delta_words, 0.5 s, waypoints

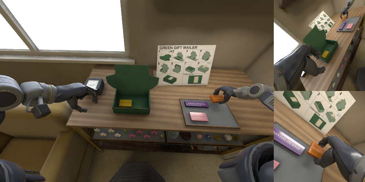R 530 569 409, 1 100 0, 1 0 100, 45, tips 15 21 124, 24 81 125, 6 81 125, -10 41 58, -21 41 52. L -197 380 244, 19 98 2, -59 13 -79, 36, tips 16 -21 125, 24 -72 126, 6 -72 125, -10 -40 66, -21 -39 59. Base. Head -3 50. Camera 646, 0 77 64, 100 0 0

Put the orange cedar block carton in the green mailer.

R left 129 up 20 near 1 tipleft 1 close 15t500515497i499491499m500493499r500502498l500502498 L right 0 tipaway 0 close 1t500500500i500500500m500500500r500500500l499500500 B500500500
